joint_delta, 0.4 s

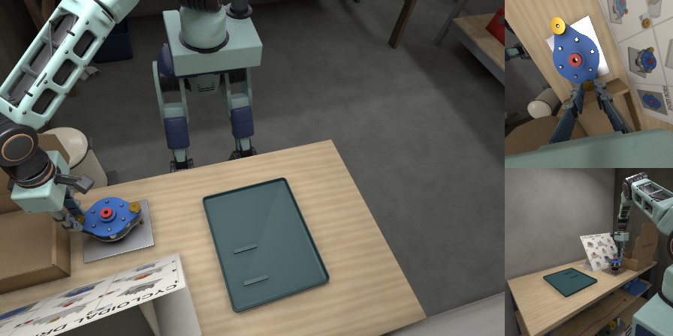R joints 26 51 -23 68 20 64 49, 520 -381 115, 0 0 -100, 99 -14 0, 23. Torso joints 363. Base. Camera 905 -142 806, -51 21 -83, 27 96 8

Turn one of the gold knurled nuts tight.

R445517398507588518955477 B500500500
